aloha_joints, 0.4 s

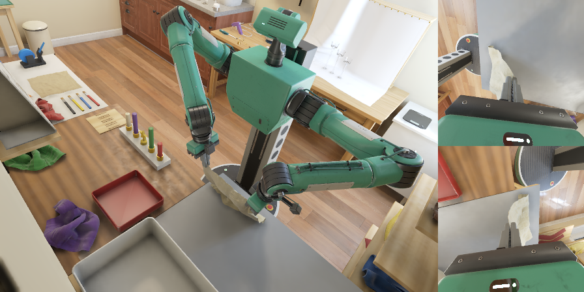R joints 127 -1 -126 90 -34 56 -29, 511 112 1000, -14 16 -98, -99 0 14, 2. L joints 122 64 -121 106 114 -84 128, 519 360 1000, -12 -18 -98, 99 1 -12, 2. Torso joints 584. Base. Camera 1036 570 1727, -58 -46 -67, -71 69 14
[2.135, 1.125, -2.118, 1.855, 1.998, -1.467, 2.225, 0.02, 2.214, -0.024, -2.200, 1.579, -0.592, 0.971, -0.501, 0.02, 0.584, 0.000, 0.000, 0.000]

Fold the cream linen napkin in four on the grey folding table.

[2.009, 1.012, -2.113, 1.683, 2.009, -1.419, 2.144, 0.00, 2.079, -0.047, -2.224, 1.407, -0.614, 1.026, -0.589, 0.00, 0.584, 0.000, 0.000, 0.000]
